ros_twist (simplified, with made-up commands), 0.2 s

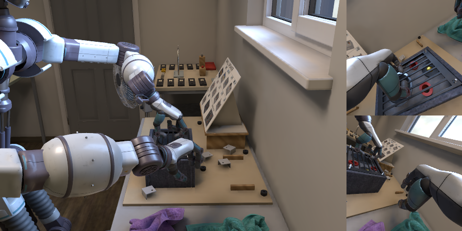R 681 -261 1036, 31 34 -89, 59 66 46, 40, tips 21 27 153, 33 88 155, 9 88 155. L 614 46 1006, -3 -3 -100, -100 1 3, 17, tips 24 -33 134, 25 -85 136, 9 -55 81. Base. Camera 657 -1186 1588, -2 93 -37, 100 1 -3

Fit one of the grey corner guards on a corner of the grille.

right_twist: {linear: {x: 0.000, y: 0.000, z: 0.000}, angular: {x: 0.00, y: 0.00, z: 0.00}}
right_gripper: {position: 0.040}
right_thumb: {thumb_x: 0.000, thumb_y: 0.000, thumb_z: 0.000}
right_index: {index_x: 0.000, index_y: 0.000, index_z: 0.000}
right_middle: {middle_x: 0.000, middle_y: 0.000, middle_z: 0.000}
left_twist: {linear: {x: 0.006, y: -0.002, z: 0.037}, angular: {x: 0.00, y: 0.00, z: 0.00}}
left_gripper: {position: 0.015}
left_thumb: {thumb_x: 0.000, thumb_y: 0.000, thumb_z: 0.000}
left_index: {index_x: 0.000, index_y: 0.005, index_z: -0.005}
left_middle: {middle_x: 0.000, middle_y: -0.003, middle_z: 0.014}
cmd_vel: {linear: {x: 0.000, y: 0.000}, angular: {z: 0.00}}
